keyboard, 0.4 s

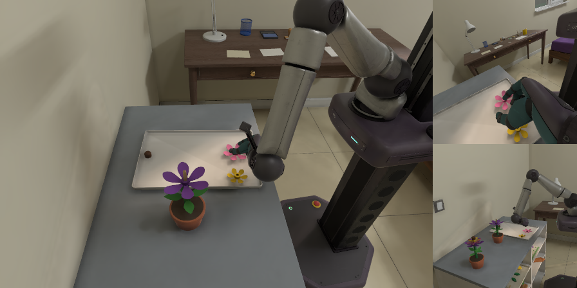R 81 606 649, -58 64 50, 66 0 76, 18, tips 15 24 124, 15 69 126, 6 44 74, -10 40 66, -21 39 59. Base. Camera 1533, 2 68 74, 100 -2 0

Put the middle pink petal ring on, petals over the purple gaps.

> d24 f51 w50 k4 e4 l5
